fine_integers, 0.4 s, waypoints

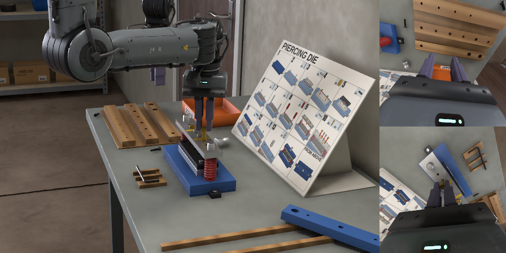R 344 -50 142, 0 0 -100, -90 43 0, 12. L 322 301 155, 0 0 -100, 0 100 0, 40. Base. Camera -58 -1219 605, 28 89 -35, 96 -29 1
34387,-4964,14225,16830,-26524,38,1244,32231,30092,15468,17,-31390,70,4047,0,0,0

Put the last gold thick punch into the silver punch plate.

34385,-5006,11570,16839,-26525,14,44,32230,30111,15475,18,-31389,82,4047,-5,-11,0
